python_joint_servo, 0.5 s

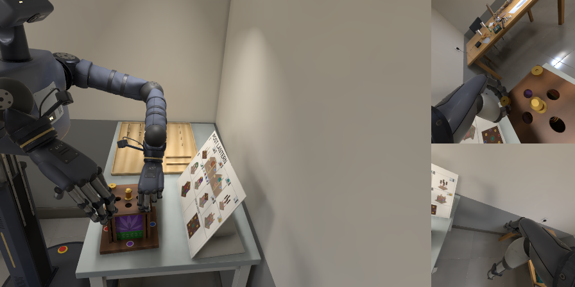R joints 94 95 -62 126 82 -90 45, 399 -421 417, 0 0 -100, 97 -26 0, 96, tips 15 -12 123, 21 106 124, 4 106 125, -13 107 122, -28 104 102. L joints 78 9 -92 88 83 -50 -9, 454 -149 171, 0 0 -100, -5 100 0, 17, tips 16 -31 124, 24 -63 125, 6 -63 125, -10 -41 57, -22 -41 51. Torso joints 762. Base. Camera 615 -836 817, 5 87 -50, 99 1 11
right.servo_j([1.647, 1.653, -1.085, 2.202, 1.435, -1.574, 0.777])
right.gripper.move(0.096)
right.move_thumb(0.015, -0.012, 0.123)
right.move_index(0.021, 0.106, 0.124)
right.move_middle(0.004, 0.106, 0.125)
right.move_ring(-0.013, 0.107, 0.122)
right.move_little(-0.028, 0.104, 0.102)
left.servo_j([1.354, 0.156, -1.600, 1.542, 1.453, -0.866, -0.159])
left.gripper.move(0.017)
left.move_thumb(0.016, -0.031, 0.124)
left.move_index(0.024, -0.063, 0.125)
left.move_middle(0.006, -0.063, 0.125)
left.move_ring(-0.010, -0.041, 0.057)
left.move_little(-0.022, -0.041, 0.051)
torso.move(0.762)
base.move(0.000, 0.000, 0.000)

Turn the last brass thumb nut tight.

right.servo_j([1.647, 1.656, -1.086, 2.203, 1.435, -1.571, 0.776])
left.servo_j([1.316, -0.095, -1.480, 1.014, 1.930, -1.395, -1.393])
left.gripper.move(0.002)
left.move_thumb(0.015, -0.045, 0.120)
left.move_index(0.022, -0.056, 0.123)
left.move_middle(0.006, -0.056, 0.123)
left.move_ring(-0.010, -0.043, 0.055)
left.move_little(-0.021, -0.042, 0.051)
